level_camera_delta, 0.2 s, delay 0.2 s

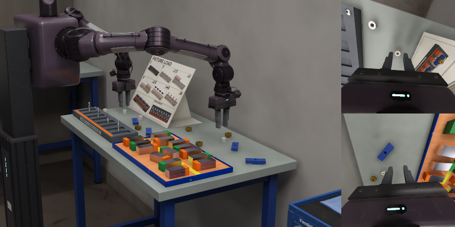R 206 652 2079, 0 100 0, -78 0 -63, 29. L -232 714 2615, 0 100 0, 78 0 63, 29. Base. Camera 744, 0 28 96, 100 0 0

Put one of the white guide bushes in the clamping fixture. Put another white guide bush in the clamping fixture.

R500500500 L500500500 B500500556
